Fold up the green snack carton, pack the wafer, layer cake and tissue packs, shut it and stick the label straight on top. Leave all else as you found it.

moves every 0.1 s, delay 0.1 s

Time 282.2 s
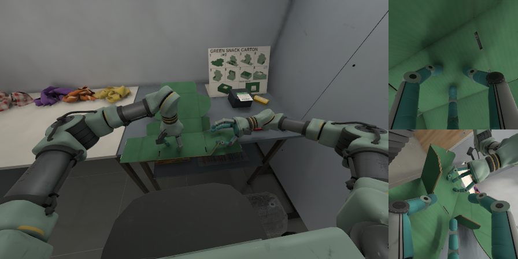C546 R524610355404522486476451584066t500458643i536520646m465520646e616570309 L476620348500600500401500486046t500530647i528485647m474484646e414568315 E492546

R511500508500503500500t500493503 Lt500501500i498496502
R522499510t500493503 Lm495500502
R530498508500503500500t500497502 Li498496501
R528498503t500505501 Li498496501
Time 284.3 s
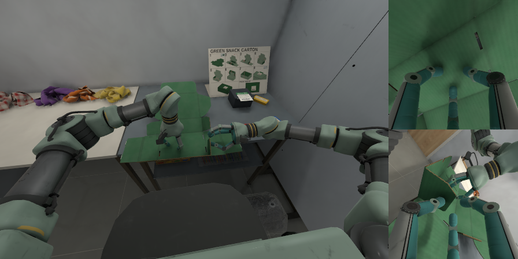C546 R516606346403522495484451586034t500473645i521512645m479512645e621568305 L477620348500600500401500486044t500530647i526484647m474484647e415568315 E492546

R470502489500488500500t500496501
R477503489500490500500 Lm497502501
R485502492m499501500
R501498500500501500500
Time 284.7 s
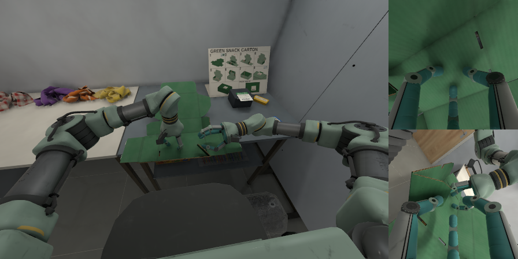C546 R507607343404522484474451583044t500469647i526515647m475514647e615570311 L477620348501600501401501486043t500530647i526485647m474485647e414568315 E492546

R518494508500508499500
R535494511500513500500t500500501 Li498498500
R546496508500513500500
R549500501500511500500t500501500 Lt500501500
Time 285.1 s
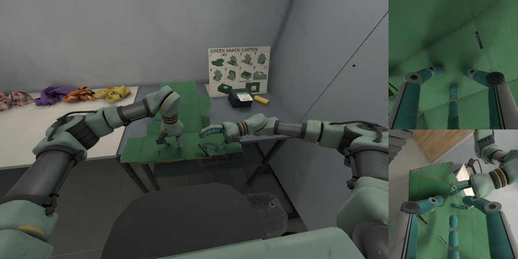C546 R513606345403522491480451585045t500469647i526515647m474515647e621568305 L477620348501600500401501486043t500529646i526485647m474485647e415568315 E492546

R546503496500508500500
R535504495
R521503496
hold
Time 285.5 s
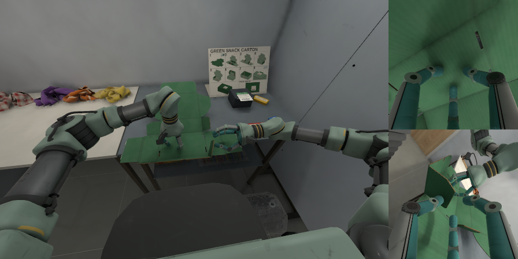C546 R526607345403522499488451586044t500470647i526515647m474515647e627567297 L477620348501600501401501486044t500530646i526485646m474485647e414568315 E492546

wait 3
Lt500501501i499498501m496501501
hold
R499499500
Li499499501
